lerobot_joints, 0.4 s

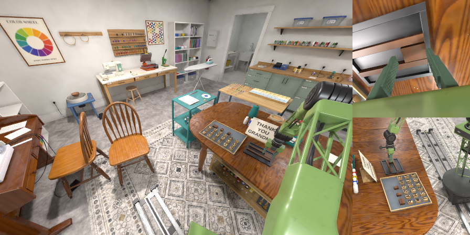R joints 17 57 94 0 29 4, 886 -256 40, 0 0 -100, -37 -93 0, 58. Torso joints 702. Base. Camera 21 228 879, 75 31 -59, 38 -93 0
{"j1.pos": 17.3, "j2.pos": 56.7, "j3.pos": 94.5, "j4.pos": 0.2, "j5.pos": 28.7, "j6.pos": 4.5, "grip.pos": 56, "t1.pos": 701.8, "forward.pos": 0.0, "left.pos": 0.0, "turn_left.pos": 0.0}

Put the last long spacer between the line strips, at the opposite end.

{"j1.pos": 12.1, "j2.pos": 56.4, "j3.pos": 91.7, "j4.pos": 0.2, "j5.pos": 31.9, "j6.pos": 9.7, "grip.pos": 56, "t1.pos": 701.7, "forward.pos": 0.0, "left.pos": 0.1, "turn_left.pos": 0.0}
